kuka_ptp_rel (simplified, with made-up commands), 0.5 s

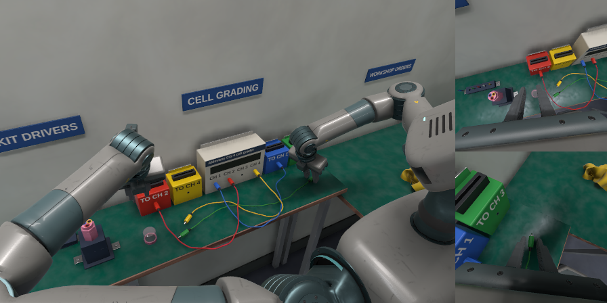R joints 96 34 -111 116 -105 97 155, 559 -259 20, 14 -44 -89, -95 -30 0, 29. L joints 126 72 -112 127 -95 75 50, 557 374 210, 46 -5 -88, -10 -99 0, 29. Torso joints 673. Camera -83 455 820, 70 -38 -61, -46 -89 3

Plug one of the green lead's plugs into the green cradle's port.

R: PTP_REL {A1 -0.10, A2 -0.02, A3 0.00, A4 -0.09, A5 0.02, A6 0.03, A7 -0.04}
R: GRIP(0.0)
L: PTP_REL {A1 0.00, A2 -0.05, A3 0.00, A4 -0.01, A5 0.00, A6 0.01, A7 0.03}
